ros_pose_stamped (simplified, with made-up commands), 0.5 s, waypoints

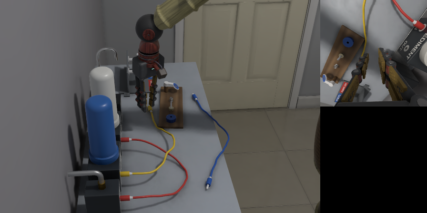R 653 -421 958, 1 -10 -100, 99 12 0, 25. Camera 1125 622 1717, -37 -74 -56, -89 45 -1
pose: {position: {x: 0.6525, y: -0.4213, z: 0.9581}, orientation: {x: 0.661, y: 0.748, z: -0.033, w: 0.036}}
gripper: {position: 0.0250}

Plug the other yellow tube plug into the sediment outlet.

pose: {position: {x: 0.6081, y: -0.4917, z: 0.9315}, orientation: {x: 0.781, y: 0.623, z: -0.043, w: 0.029}}
